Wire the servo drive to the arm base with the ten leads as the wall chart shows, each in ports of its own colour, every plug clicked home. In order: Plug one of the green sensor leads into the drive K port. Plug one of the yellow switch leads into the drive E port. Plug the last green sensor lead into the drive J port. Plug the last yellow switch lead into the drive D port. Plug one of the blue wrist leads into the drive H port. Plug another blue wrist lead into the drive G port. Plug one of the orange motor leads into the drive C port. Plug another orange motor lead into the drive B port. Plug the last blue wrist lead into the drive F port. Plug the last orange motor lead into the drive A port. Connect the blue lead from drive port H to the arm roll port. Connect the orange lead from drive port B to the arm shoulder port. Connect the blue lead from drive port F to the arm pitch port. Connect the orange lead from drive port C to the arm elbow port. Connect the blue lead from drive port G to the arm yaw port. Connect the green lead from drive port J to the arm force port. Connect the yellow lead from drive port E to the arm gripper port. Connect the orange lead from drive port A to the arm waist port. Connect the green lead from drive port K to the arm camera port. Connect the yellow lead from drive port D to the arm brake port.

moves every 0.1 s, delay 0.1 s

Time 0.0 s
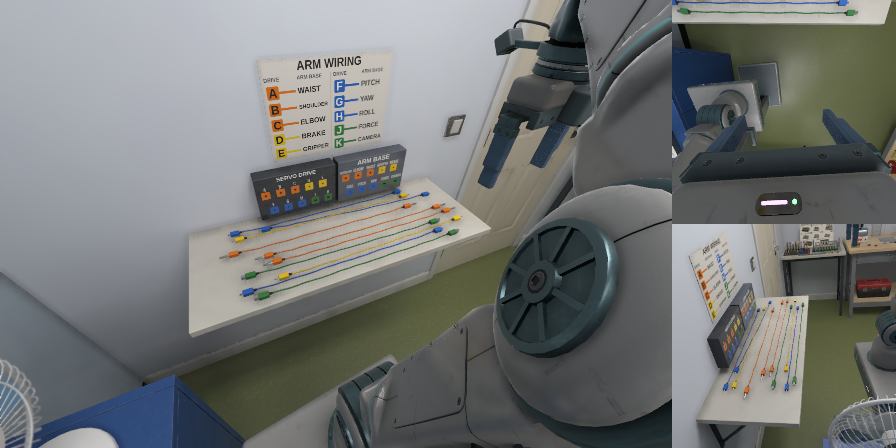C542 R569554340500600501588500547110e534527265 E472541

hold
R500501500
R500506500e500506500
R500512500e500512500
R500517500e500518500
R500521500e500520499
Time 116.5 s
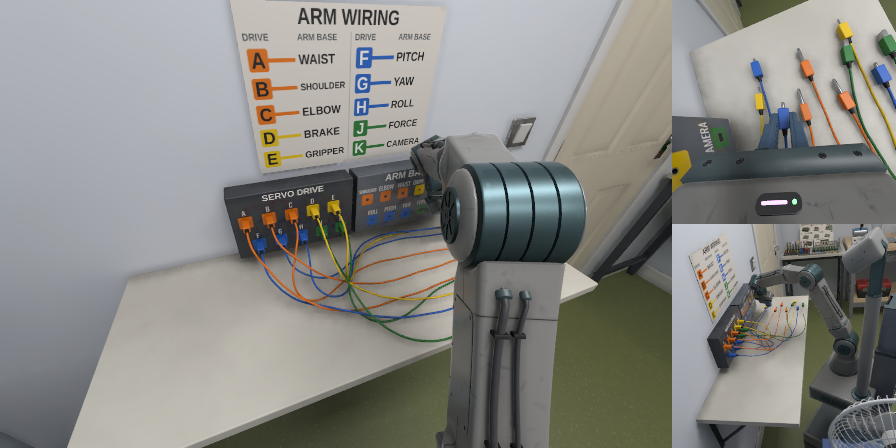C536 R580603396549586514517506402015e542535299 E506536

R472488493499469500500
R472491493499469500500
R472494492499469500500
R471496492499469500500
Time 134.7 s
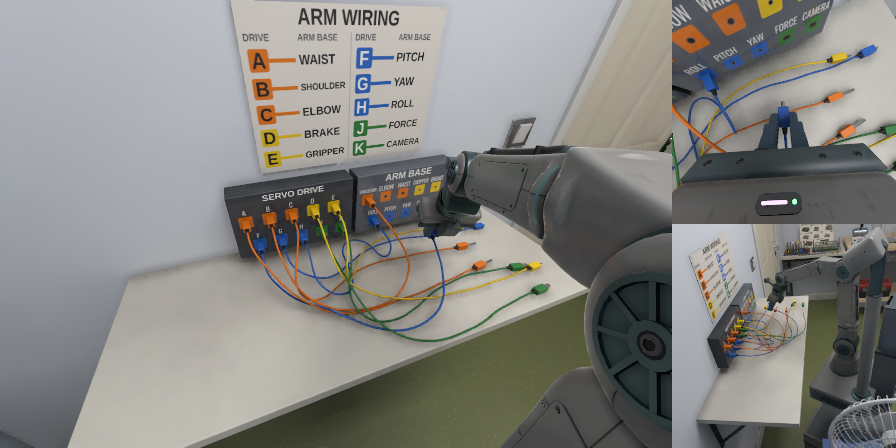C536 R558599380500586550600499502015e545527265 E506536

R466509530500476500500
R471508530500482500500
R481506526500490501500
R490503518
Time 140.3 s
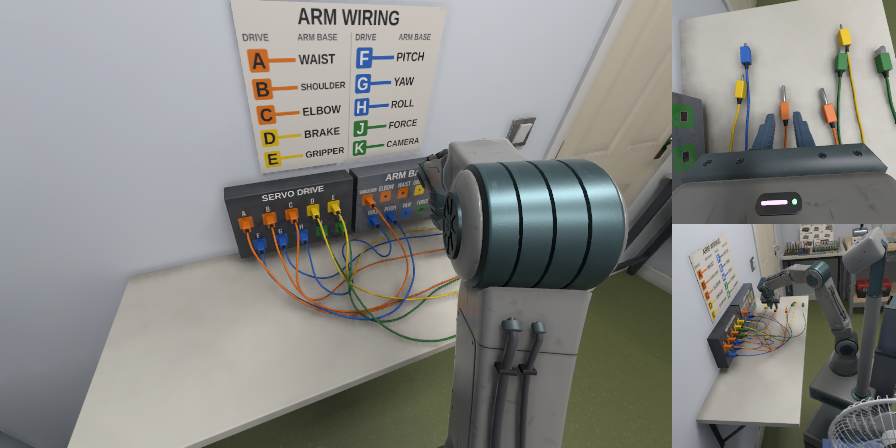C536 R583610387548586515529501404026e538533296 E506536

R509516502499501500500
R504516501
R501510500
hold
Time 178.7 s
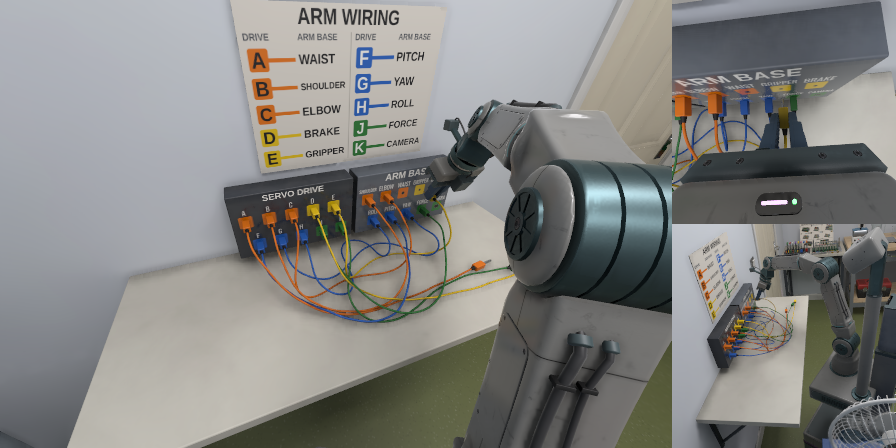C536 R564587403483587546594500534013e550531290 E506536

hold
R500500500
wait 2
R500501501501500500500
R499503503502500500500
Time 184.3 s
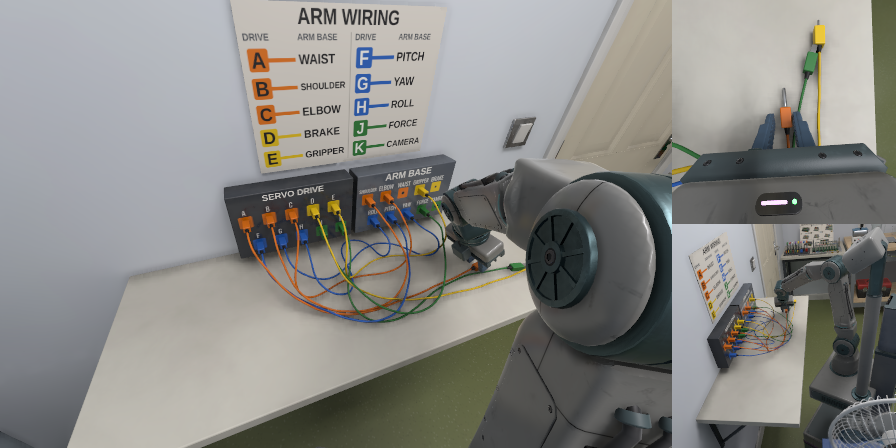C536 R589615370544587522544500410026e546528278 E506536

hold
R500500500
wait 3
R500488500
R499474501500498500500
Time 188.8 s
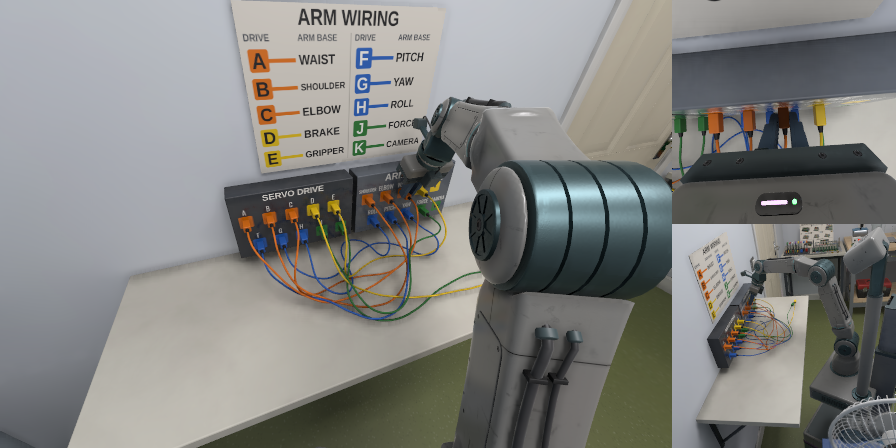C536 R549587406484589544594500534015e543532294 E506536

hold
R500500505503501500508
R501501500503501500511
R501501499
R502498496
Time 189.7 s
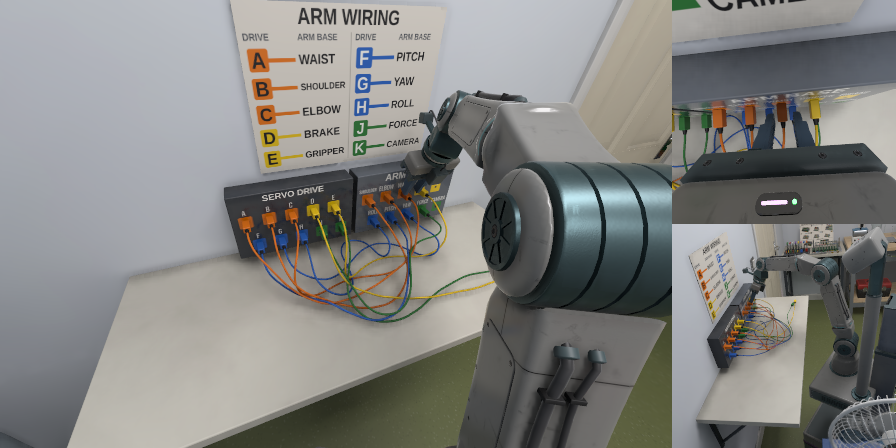C536 R552580401488587547596498527026e544530286 E506536

R528483481501525494500
R530489484500527494500
R530494485500528493500
R530498485499529493497
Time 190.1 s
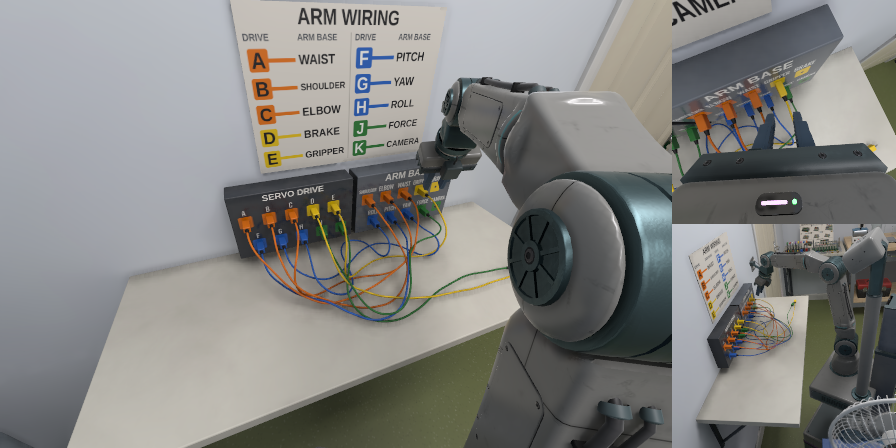C536 R563575395510587548600491495026e544528280 E506536

R530501485499529494500
R530506486498529494500
R530511485497529494500
R529515485497529494500
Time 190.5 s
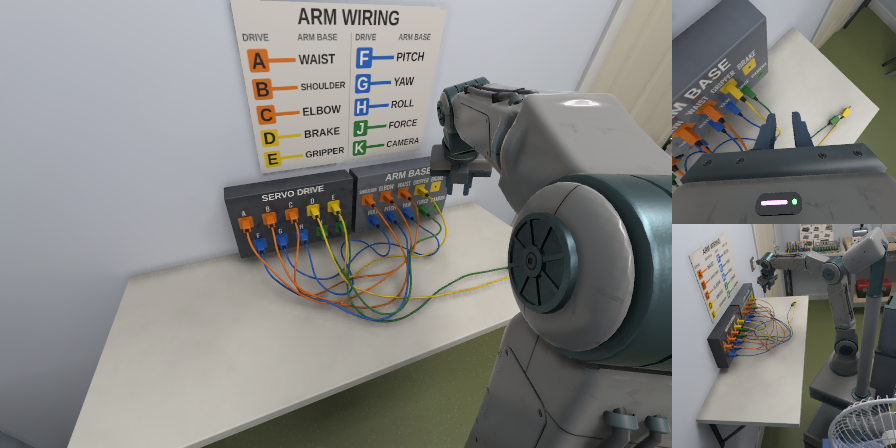C536 R575577388535586537588483456023e543528279 E506536

R529520485497528494500
R529525485496528495500
R529529485495529496500
R529533485495529496500
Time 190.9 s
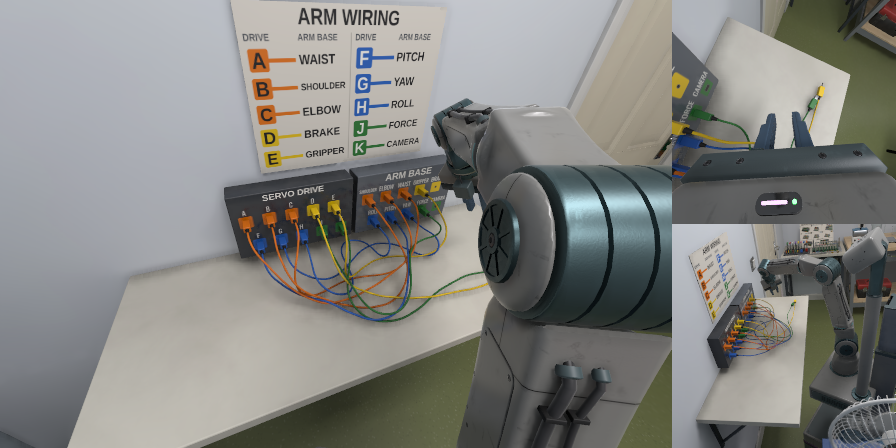C536 R587585382552584514562474426023e541530286 E506536

R530536484494529496500
R531537484494528497500
R530535486495524498500
R527531487496518499500
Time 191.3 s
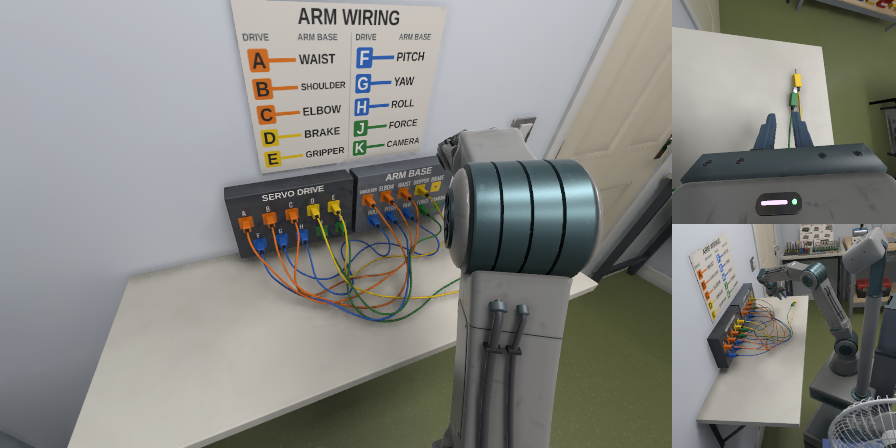C536 R601602375556581482523465409023e541537303 E506536

R520523491498511499500
R513515495
R507508498500501500500
R505504498
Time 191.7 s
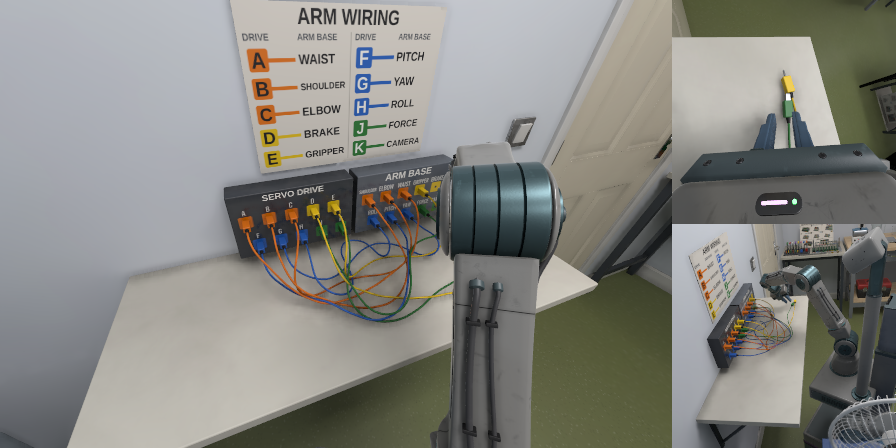C536 R608609372554580475513463408023e542539309 E506536

hold
hold
R500500500
hold
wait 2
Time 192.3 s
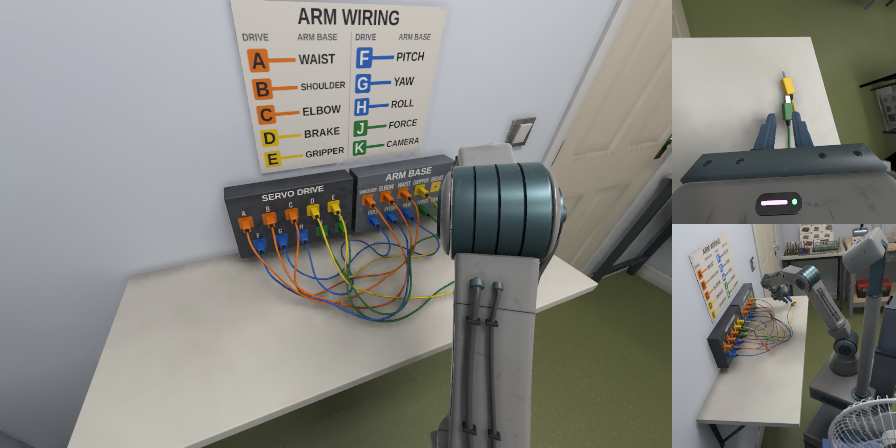C536 R608610372554580475513463408023e542540309 E506536

R505501497
R510503495500501500500
R509505495
R505507498499501500500
R501506499
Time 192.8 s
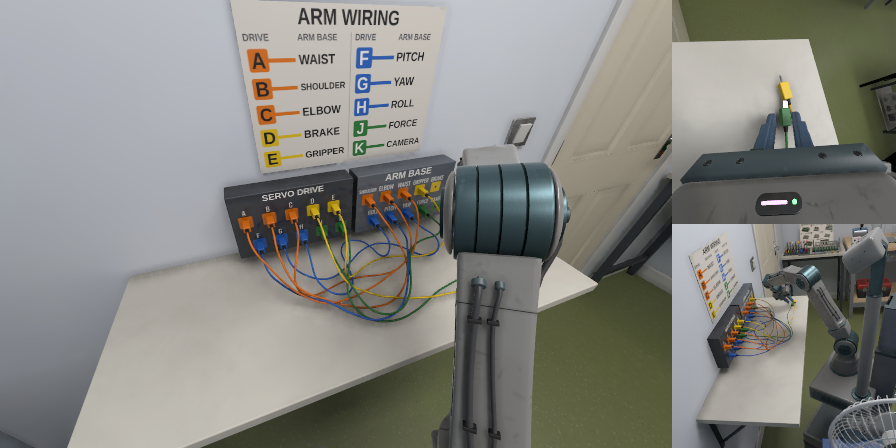C536 R611611371554580475512463408023e543540309 E506536

R501505500
hold
hold
hold
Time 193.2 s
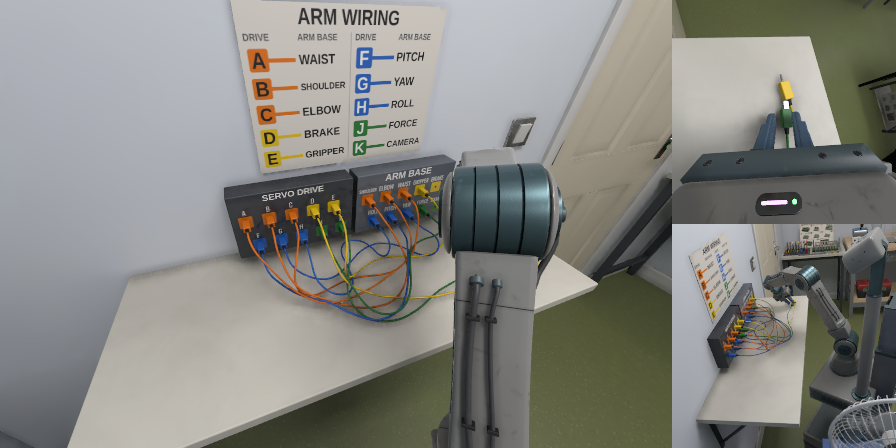C536 R612613371554580474512462408023e543540310 E506536

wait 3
R500501500501500500500
R500503500
R500505500
R500506500
R500506500
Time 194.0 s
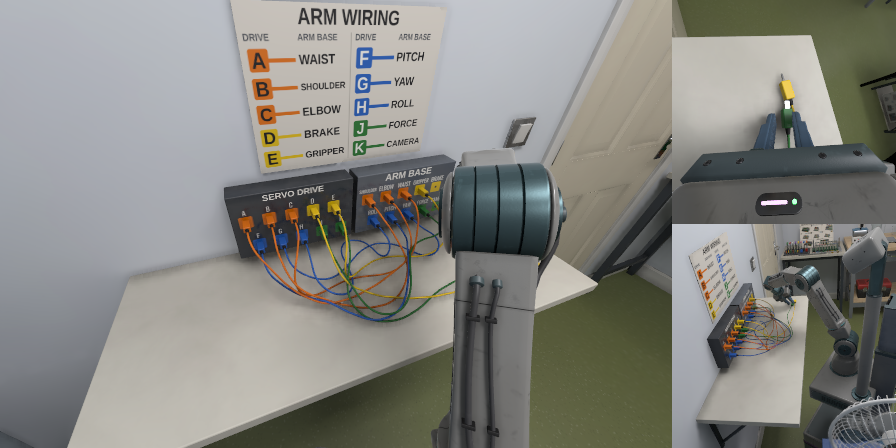C536 R612614371554580475512463408023e543540310 E506536

R500500500
hold
hold
hold
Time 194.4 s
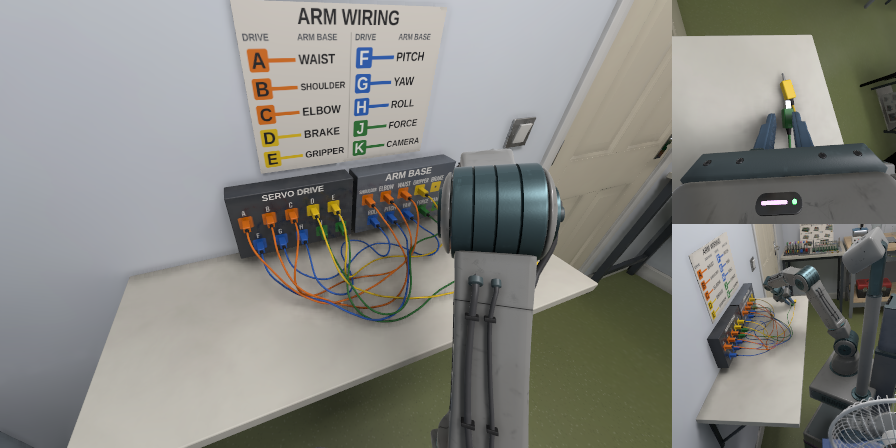C536 R612614371554580475512463408023e543540310 E506536

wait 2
R500501500
R500502499
R500502497
R500502496
R500502495
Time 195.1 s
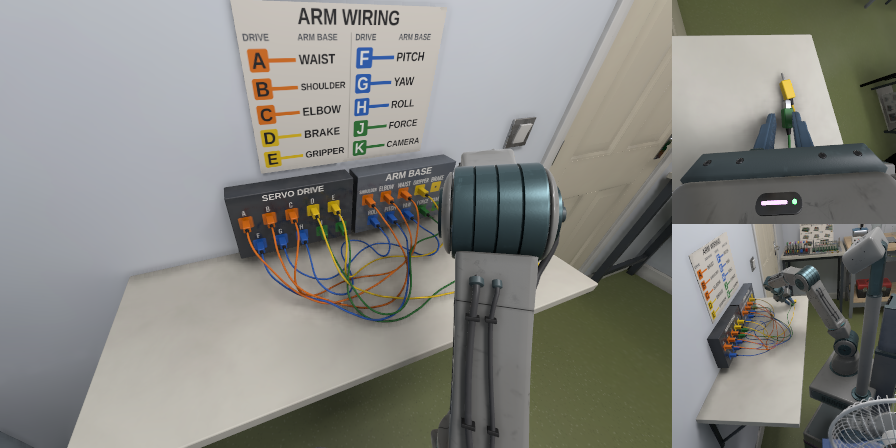C536 R612614370554580475512463408023e543540310 E506536

R500502495
R500502497
hold
hold
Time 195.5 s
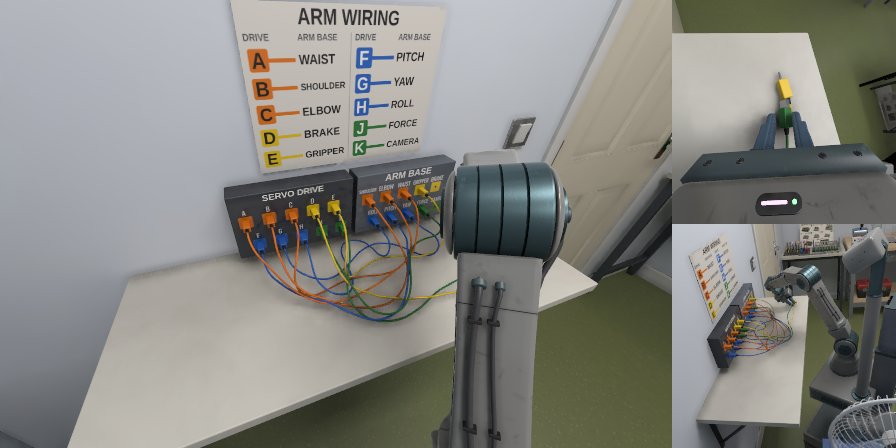C536 R612615368554580474512462408023e543539309 E506536

R501501499
R501501498500500500497
R501501499500500500496
hold
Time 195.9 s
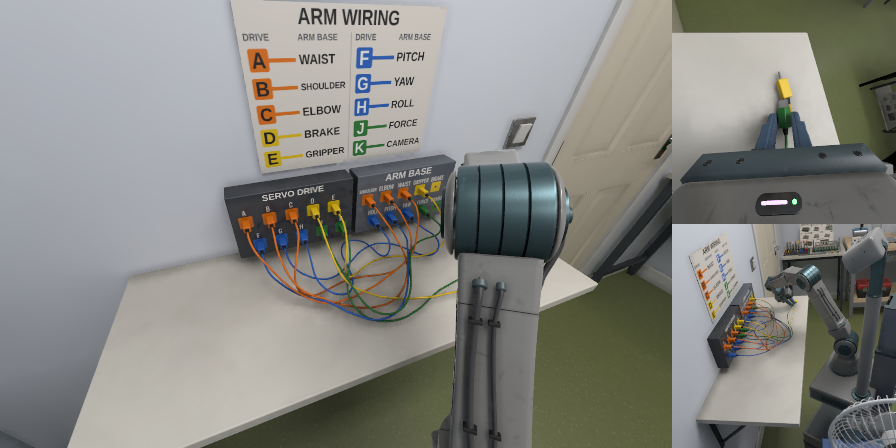C536 R612615368554580474512462408019e543539309 E506536

R500500500501500500497
hold
R500500500500500500497
hold
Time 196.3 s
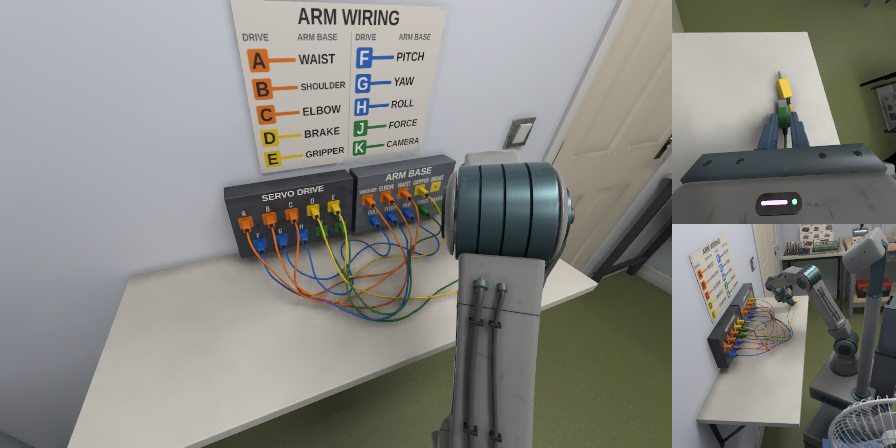C536 R612615368554580475512463408014e543539308 E506536

R500500500500500500497
R500499500
hold
R500500500501500500496
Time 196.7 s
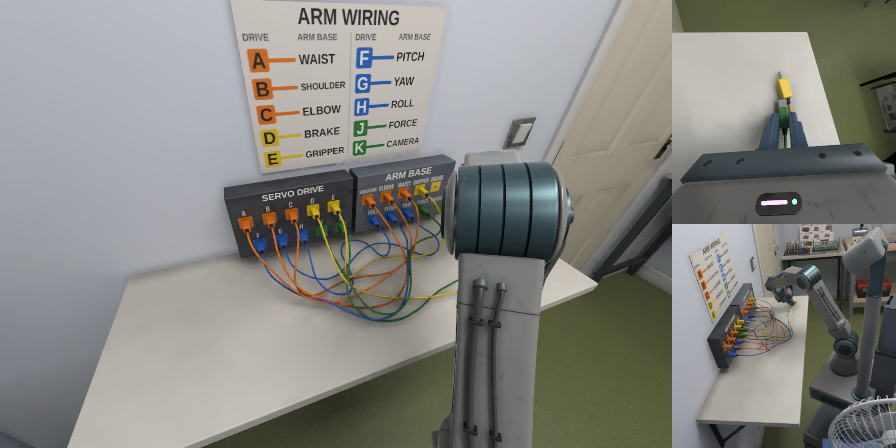C536 R612615368554580475512463408013e543539308 E506536

R500501499507500501509
R500502499513500502500
R500502498517500502500
R500503498518500502500
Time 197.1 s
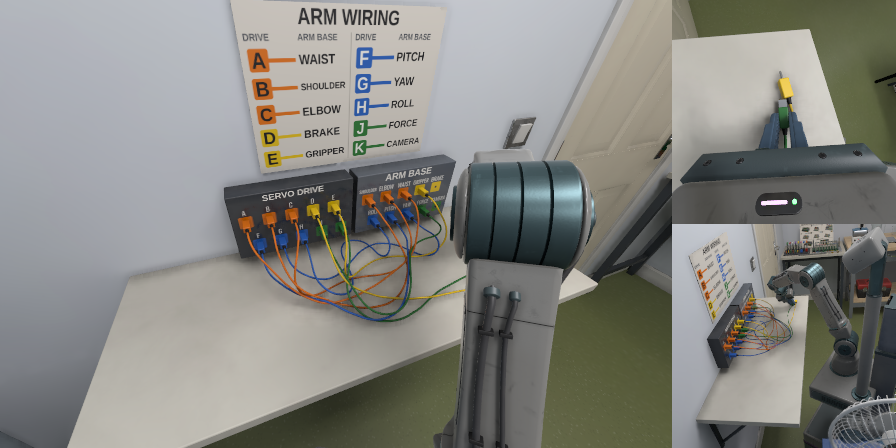C536 R612615368553584485512475404014e544537304 E506536

R499503498518500503500
R499504499516500503500
R499503499510500502500
hold
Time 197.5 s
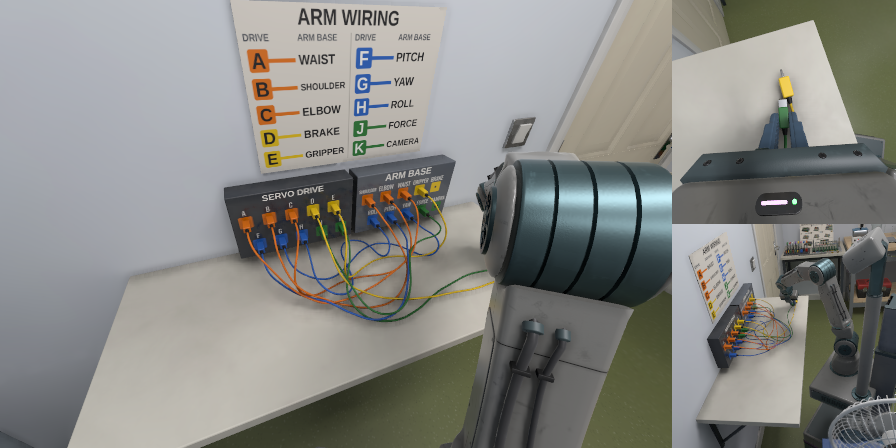C536 R612616367550586506513500401014e545532293 E506536

R500503500
hold
hold
R500498500500500500490
R500493500
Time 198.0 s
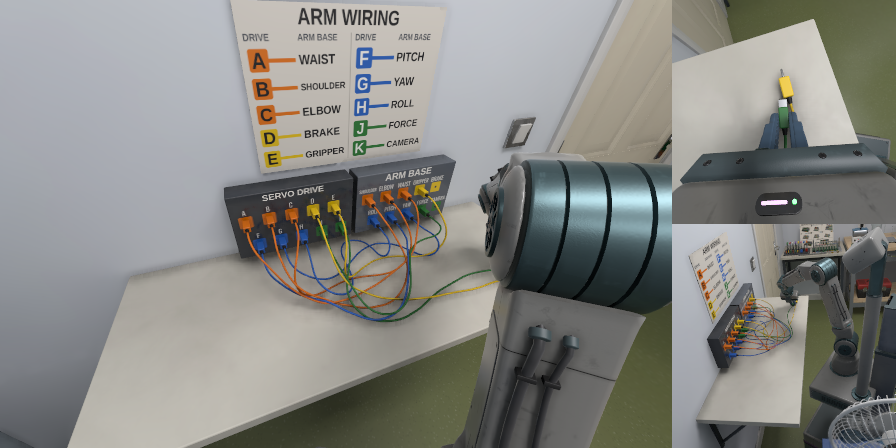C536 R612616367550586507513500401013e545531291 E506536

R501489500
R501489500
R501493500
R500497500
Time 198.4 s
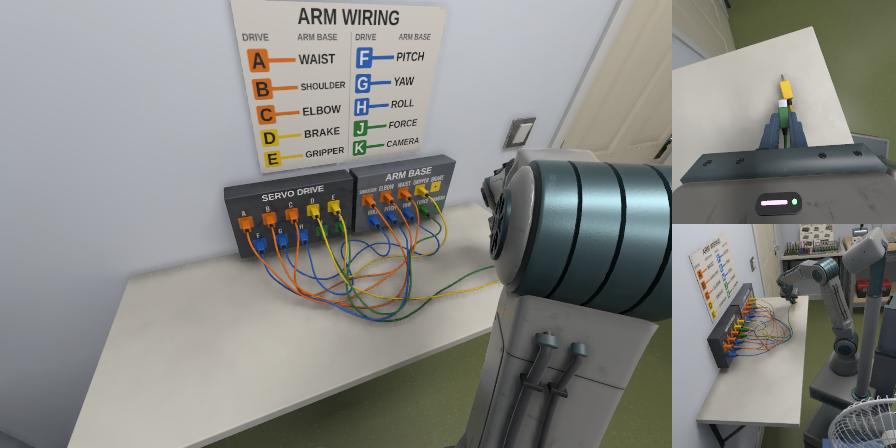C536 R612612367550586507513501401013e545531289 E506536

hold
hold
R500489500
R499477501500498501500
R495468506500490501500
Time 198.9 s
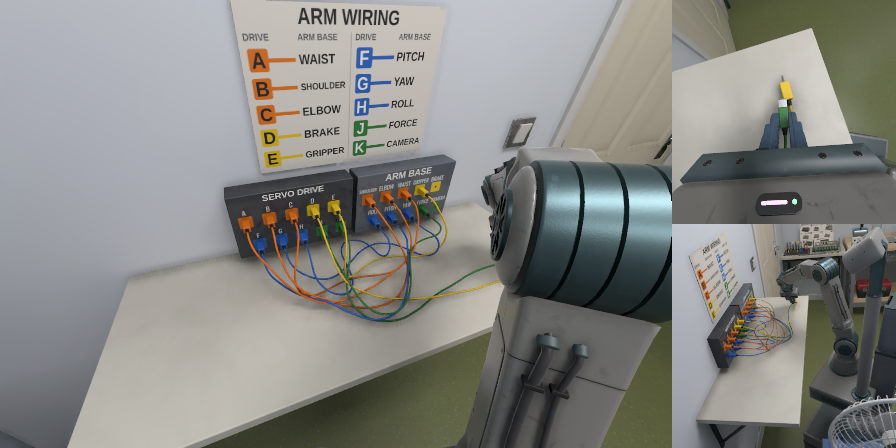C536 R612609367550586507513500401013e545530287 E506536

R491466512500482500500
R487471516500475500500
R485480518500472500500
R484488519500471500500
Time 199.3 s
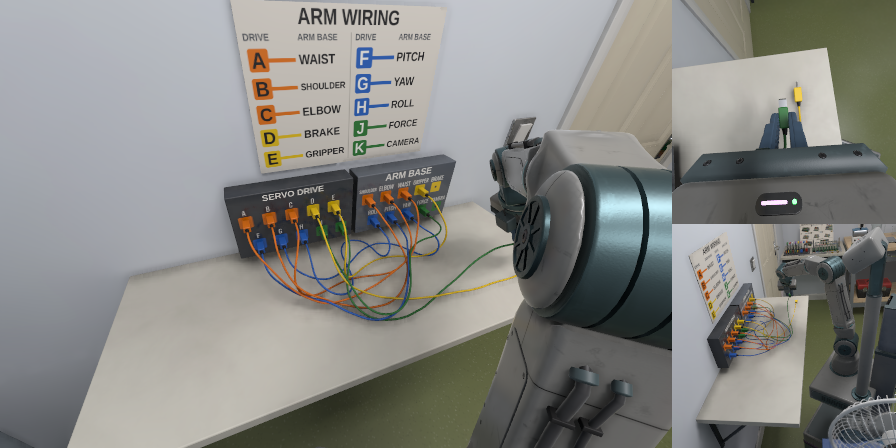C536 R609597371546587518535500406013e546529282 E506536

R484491519500471500500
R484494519500470500500
R484497519500470501500
R484500519500470501500
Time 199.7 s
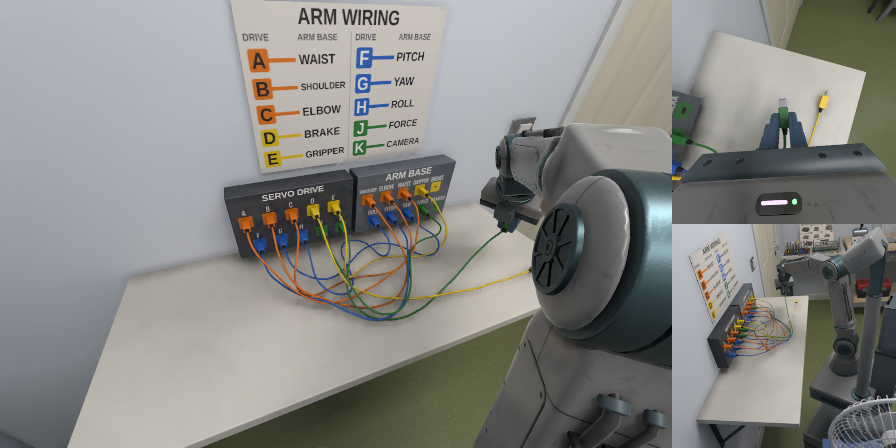C536 R601593380534587537574500433013e547528279 E506536

R484502518500471500500
R483505518500470500500
R483507518500470500500
R484510519500470500500
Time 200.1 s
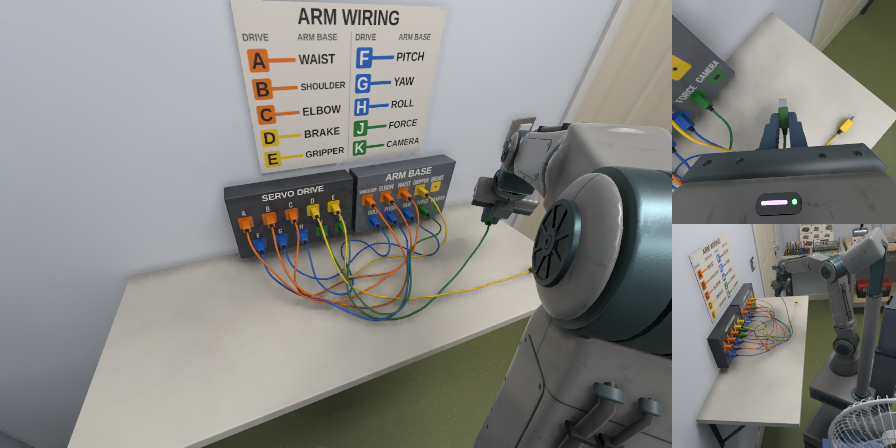C536 R595594387518587546593499464013e548529281 E506536

R483511519500470500500
R482513521500470501500
R482514523501471501500
R482513527501475500500
